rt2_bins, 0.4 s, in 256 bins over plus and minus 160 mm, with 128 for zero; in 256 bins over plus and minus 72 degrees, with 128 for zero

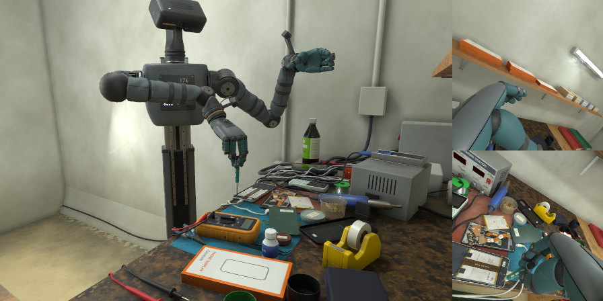R 361 153 119, 0 6 -100, 88 48 4, 2, tips 15 37 124, 24 56 126, 6 53 125, -10 42 60, -21 40 54. L 322 388 411, 79 -56 -24, -61 -76 -23, 96, tips 15 12 123, 21 -106 124, 4 -106 125, -13 -107 122, -28 -104 102. Camera 1174 -46 342, -96 20 -22, 20 98 -1

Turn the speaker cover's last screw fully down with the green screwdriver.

0 126 125 128 128 128 78 255 128 128 128 128 128 128 128 128 128 128 128 128 128 128 128 128 128 128 128 128 128 0 128 128 128 128 128 128 128 128 128 128 128 128 128 128 128
